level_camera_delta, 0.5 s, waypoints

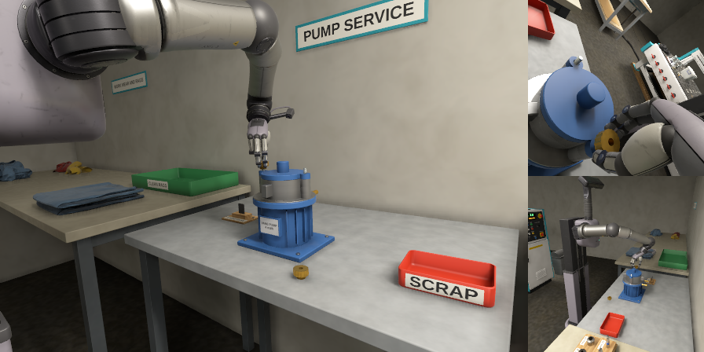R -7 88 793, 0 100 0, -12 0 -99, 22, tips 14 22 104, 20 57 105, 5 56 105, -8 36 47. Base. Camera 292, -1 15 99, 100 5 0

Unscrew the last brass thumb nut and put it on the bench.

R501499498500345499485t500524492i498489497m499490496r500500500 B500500500
